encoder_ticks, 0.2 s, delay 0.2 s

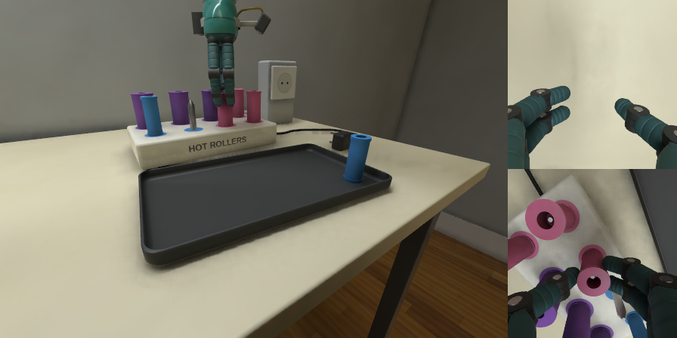R joints 107 68 -69 89 95 -94 -104, 566 -241 900, -1 -1 -100, -87 50 0, 22, tips 0 -21 145, 12 18 146, -12 19 146. L joints 92 82 -43 115 -79 103 57, 454 269 950, 0 -2 -100, 100 0 0, 46, tips 0 32 146, 12 -31 147, -12 -31 147. Torso joints 384. Base. Head -33 24. Camera 173 -50 942, 77 -50 -41, -55 -84 0
3265,2819,1260,3064,3132,984,869,22,0,-21,145,12,18,146,-12,19,146,3090,2976,1558,3351,1149,3223,2696,46,0,32,146,12,-31,147,-12,-31,147,384,0,0,2048,1672,2320

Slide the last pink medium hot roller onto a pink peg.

3264,2819,1259,3064,3132,986,869,31,0,-25,146,12,23,146,-12,24,146,3090,2976,1558,3351,1149,3224,2696,46,0,32,146,12,-31,147,-12,-31,147,384,0,0,2048,1672,2320
